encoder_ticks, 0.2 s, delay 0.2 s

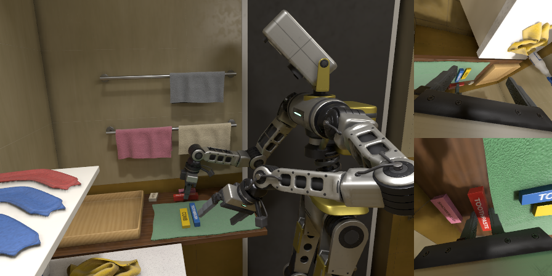R joints 30 12 -22 82 11 -93 11, 536 -208 30, 27 -10 -96, -11 98 -14, 26. L joints 7 79 -29 132 50 -39 -16, 409 239 153, 61 -38 -70, 79 41 46, 110. Torso joints 487. Base. Camera 438 1022 571, 0 -97 -23, -100 1 -3
2393,2187,1794,2980,2173,986,2179,26,2133,2947,1718,3550,2617,1607,1868,110,487,0,0,2048

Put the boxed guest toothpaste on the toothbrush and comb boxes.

2415,2189,1792,3012,2209,944,2130,20,2133,2947,1718,3550,2617,1606,1867,110,488,0,0,2048
